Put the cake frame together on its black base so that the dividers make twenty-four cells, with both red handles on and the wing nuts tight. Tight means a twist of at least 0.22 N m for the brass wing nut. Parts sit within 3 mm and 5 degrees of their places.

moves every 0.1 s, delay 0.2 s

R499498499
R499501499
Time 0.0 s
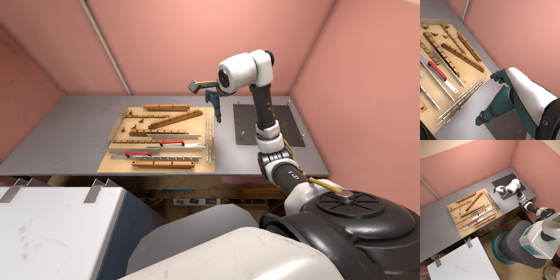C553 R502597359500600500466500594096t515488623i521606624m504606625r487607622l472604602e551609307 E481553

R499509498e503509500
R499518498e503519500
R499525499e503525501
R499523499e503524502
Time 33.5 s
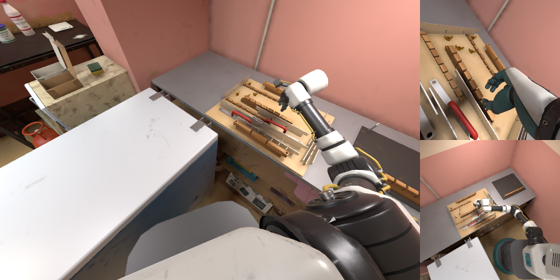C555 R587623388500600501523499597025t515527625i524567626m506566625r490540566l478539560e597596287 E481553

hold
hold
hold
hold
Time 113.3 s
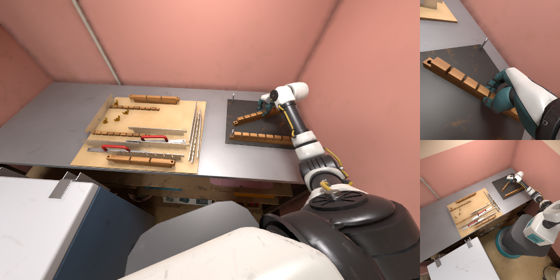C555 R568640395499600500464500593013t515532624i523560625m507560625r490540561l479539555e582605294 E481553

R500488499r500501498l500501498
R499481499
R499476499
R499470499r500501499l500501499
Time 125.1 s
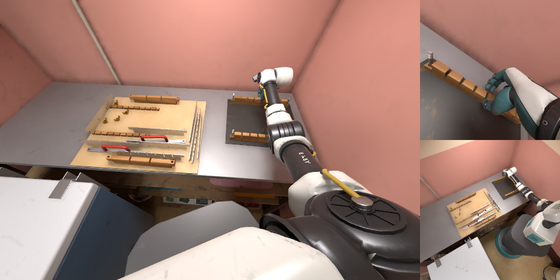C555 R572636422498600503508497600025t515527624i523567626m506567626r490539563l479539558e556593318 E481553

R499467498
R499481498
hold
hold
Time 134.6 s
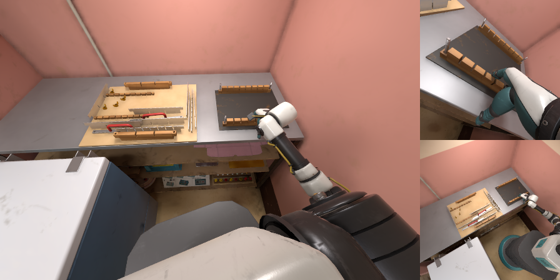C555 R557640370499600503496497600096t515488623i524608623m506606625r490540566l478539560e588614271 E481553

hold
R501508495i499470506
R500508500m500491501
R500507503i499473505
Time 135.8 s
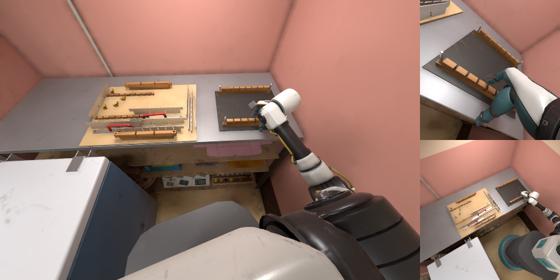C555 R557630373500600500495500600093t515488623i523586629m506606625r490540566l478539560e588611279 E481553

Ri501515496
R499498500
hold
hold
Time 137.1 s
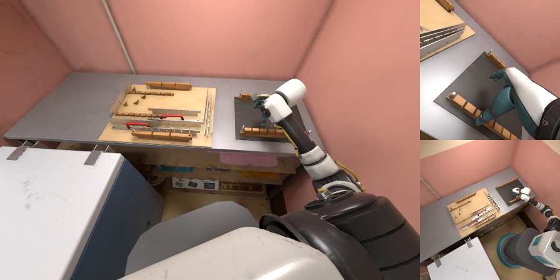C554 R556623374500600500495500600096t515488623i524604625m506606625r490540566l478539560e589607283 E481553

B544500577
B544500577
B541500571
B538500565
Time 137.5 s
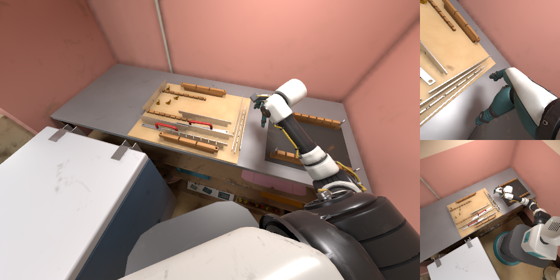C555 R556623373500600500495500600096t515488623i524604625m506606625r490540566l478539560e590607282 E481553

B534499558
B527499547
B520499535
B513500522
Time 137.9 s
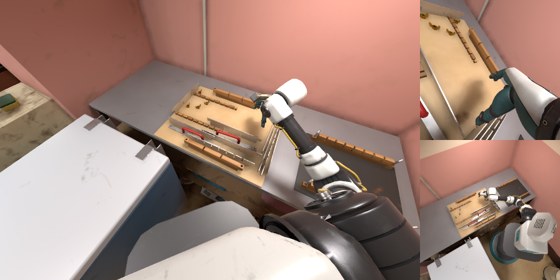C555 R557623372500600499495501600096t515488623i524604625m506606625r490540566l478539560e590607281 E481553

B505500509
hold
hold
hold
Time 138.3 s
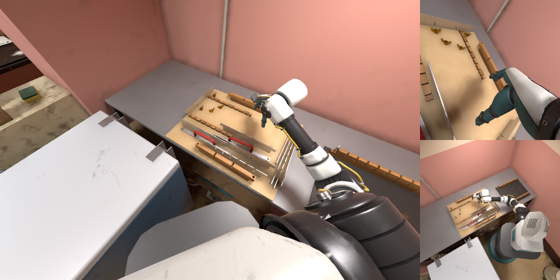C555 R557623372500600500495500600096t515488623i524604625m506606625r490540566l478539560e591606280 E481553

hold
hold
hold
hold
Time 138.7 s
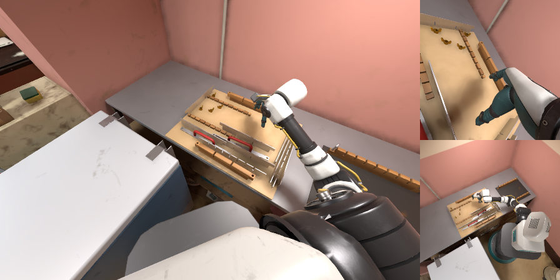C555 R557623373500600500495500600096t515488623i524604625m506606625r490540566l478539560e590607282 E481553

hold
R499498516500507500500t500510501i500495500m500494500
R499498533500514500500t500516501i500488500m500488500
R495499542500518500500t500515501m500488500
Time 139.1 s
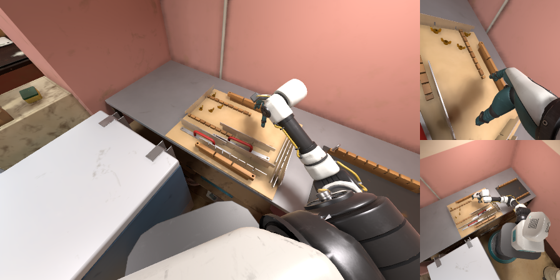C555 R557623373500600500496500600096t515488623i524604625m506606625r490540566l478539560e590607282 E481553

R495499542500518499500t500512500i500494498m500488500
R496499541500518499500t500513500i500491499m500488500
R498499541500518499500t500513500i500487500m500488500
R498499539501518499500t500512500i500487500m500488500
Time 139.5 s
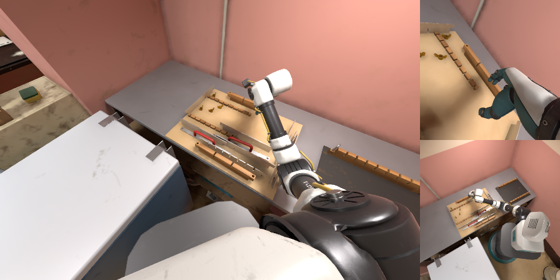C555 R556623390499600500520501598069t515507624i524591625m506590625r490540566l478539560e567613295 E481553

R498499539501518499500t500510500i500488500m500488500
R497501539501517499500t500509500i500488500m500488500
R497506536501515499500t500499500i500499500m500499500
R498516522501510499500t501507499i500497500m500496499r500500499l500500499
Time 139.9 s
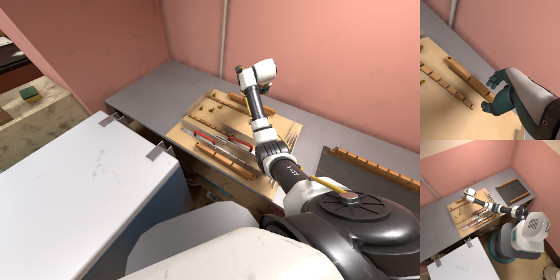C555 R556623407499600499544501590037t515522625i524574625m506574625r490540566l478539560e550607308 E481553

R499523508t500501500i500499500m500498500r500500501l501500500
R500517500t501509498i500494499m500494499r500500499l501500499
R500506499t500501500i500496500m500497500r500500501l501500500
Rt500505499i500498500r500501500
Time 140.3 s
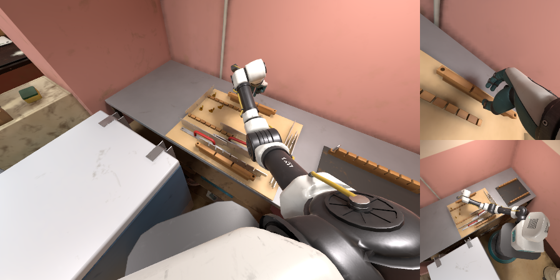C555 R555631415500600500554500584028t515526624i524570625m506569625r490540566l479539559e542599315 E481553

Rt499498501r500500501l500500501
Rt500504499i500498499m500497499r500500499l500500499
Rt500501500i500499500m500499500r499500500l499500500
Rt500498501i500500501m500500501r500500501l500500501
Ri500501501r500500501l500500501
hold
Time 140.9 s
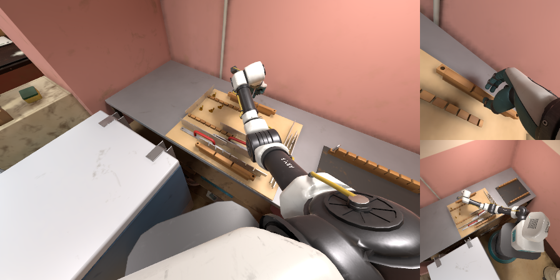C555 R555632415500600500554500584021t515530624i524566625m506566625r490540566l478539560e541600315 E481553

Rt500499500
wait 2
R503503499500501500500
R506508500500502500500
R505510500
R502510499
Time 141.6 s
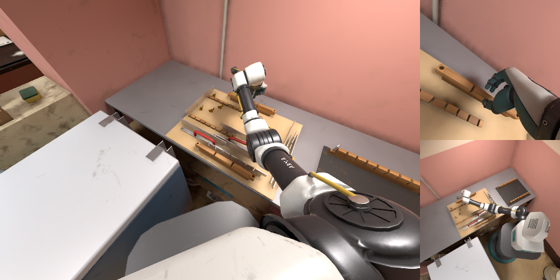C555 R556633415500600500555500584024t515527624i524566626m506566626r490540566l478539560e542600315 E481553

R500510498
R499510498
R499506498
hold
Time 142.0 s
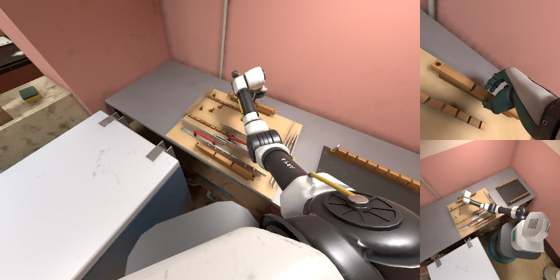C555 R557638415500600500555500583024t515527624i524566626m506566626r490540566l478539560e542600315 E481553

hold
Rt500505500i500494500m500494500
hold
Rt500505500i500494500m500494500
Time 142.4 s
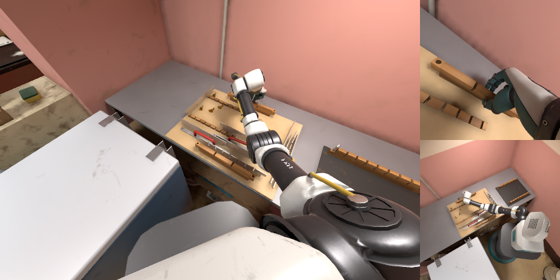C555 R557639415500600500555500583024t515528624i524566626m506566626r490540566l478539560e542601314 E481553

Rt500500499i500494500m500499500
Rt500507498i499496499m500496498r500500499l501500499
Rt501516495i499494497m500493496r500500497l501500497
Rt502523492i498492496m500491495
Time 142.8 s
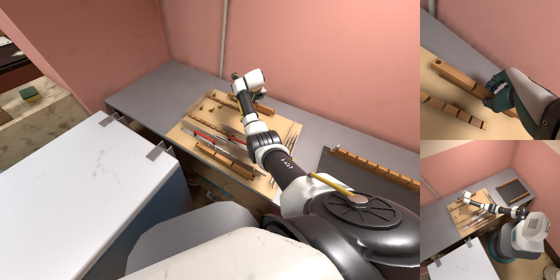C555 R557639415500600500555500583016t515530625i524560626m506561626r490540566l478539560e542601314 E481553

Rt502521493m499491496r500500497l501500497
Ri498491497r500500497l501500497
Rr500500497
Rr500500497l500500498
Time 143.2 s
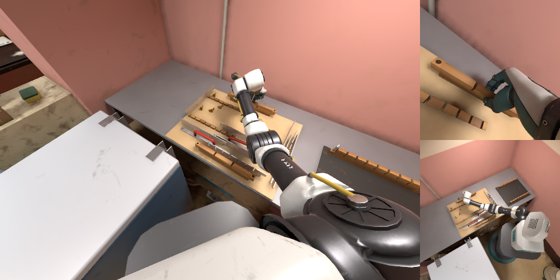C555 R557640415500600500555500583013t515532624i523560625m506560625r490540563l479539557e542601314 E481553

Rr500501497l500500498
R499494499
R499488499r500501498l500501498
R499481499
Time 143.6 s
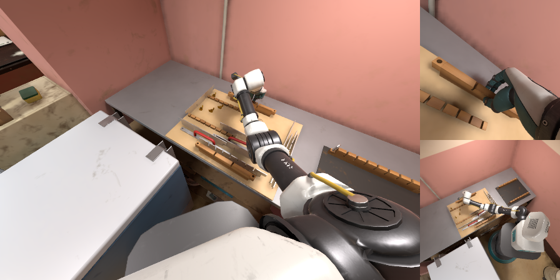C555 R557639415500600500555500583013t515532624i523560625m506560625r490540559l479539554e542601314 E481553

R500477499
R500471499i499490496r499501499l500501499
R500465499
R499461499
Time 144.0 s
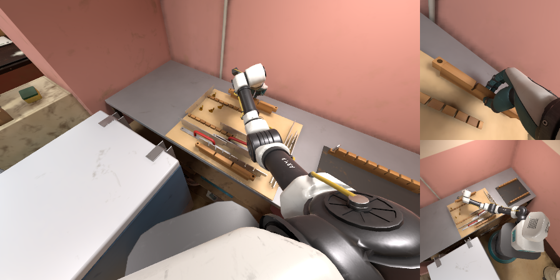C555 R557633415500600500555500583013t515532624i523560625m506560625r490541557l479540552e542600315 E481553

R499460498i499490497r500501499l500501499
R499467499
R499483499
R499495498
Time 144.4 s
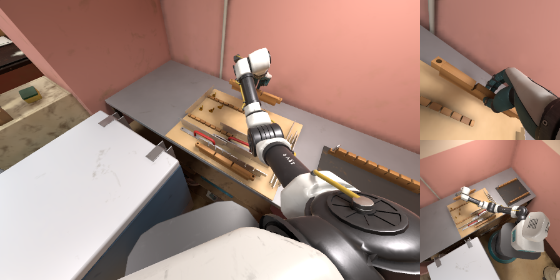C555 R557618415500600500555500583013t515532624i524560625m506560625r490542556l478541551e542596318 E481553

hold
hold
B500500499
B497501493
B493502480
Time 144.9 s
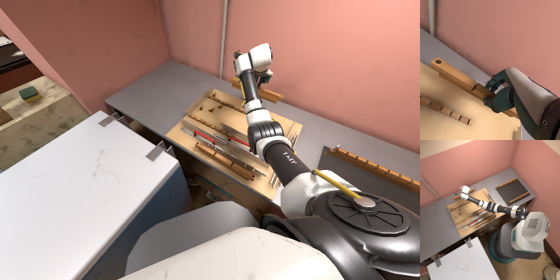C555 R557616415500600500555500583013t515532624i524560625m506560625r490542556l478542551e542594318 E481553

B487503465
B482504452
B478505441
B475507433
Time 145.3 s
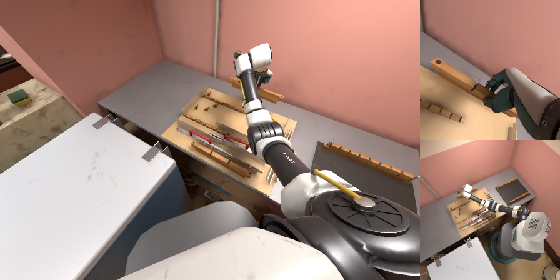C555 R557616414500600500555500583013t515532624i524560625m506560625r490542556l478542551e543595317 E481553

B473508428
B473508426
B474507427
B474507430
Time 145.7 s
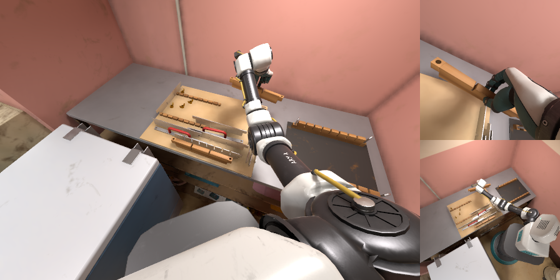C555 R557616415500600500555500583013t515532624i524560625m506560625r490542556l478542551e542595318 E481553

B477506437
B481505447
B485504459
B490503473
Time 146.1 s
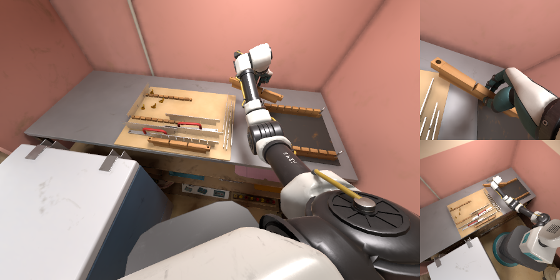C555 R557616415500600500555500583013t515532624i524560625m506560625r490542556l478542551e541594319 E481553

B495501487
hold
hold
R500498500
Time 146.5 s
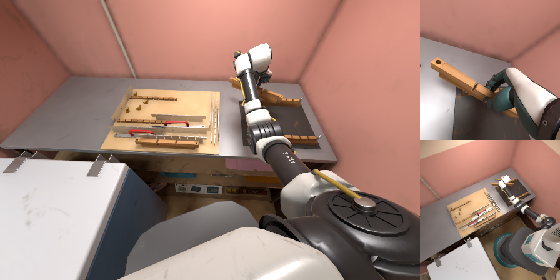C554 R557616416500600500555500583013t515532624i524560625m506560625r490542556l478542551e542594320 E481553

hold
hold
hold
hold
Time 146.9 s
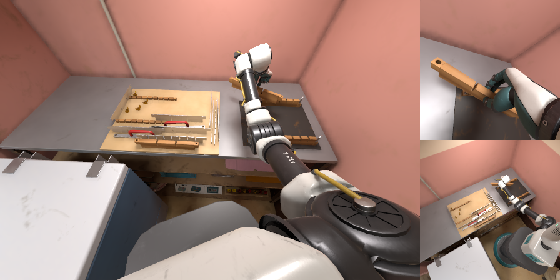C555 R557616415500600500555500583013t515532624i524560625m506560625r490542556l478542551e542594318 E481553

hold
hold
Rt503519494i498489496r500501500
E494497
